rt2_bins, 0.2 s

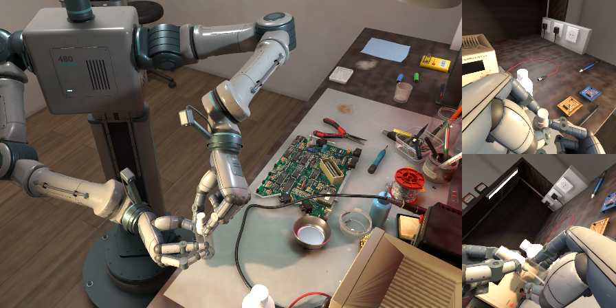R 605 288 105, 11 99 2, 99 -11 -2, 24, tips 15 28 122, 25 65 123, 7 67 122, -8 28 64, -17 30 56. L 603 290 149, 35 -54 -76, -82 -57 2, 1, tips 12 -31 121, 16 -62 122, 7 -33 70, -8 -29 64, -17 -31 56. Camera 1054 306 694, -76 6 -65, 7 100 0

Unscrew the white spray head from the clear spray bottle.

0 128 128 127 127 131 98 232 128 128 128 128 128 128 128 128 128 128 128 128 128 128 128 130 128 129 102 156 188 255 130 125 126 129 131 126 128 128 128 128 128 128 128 128 128
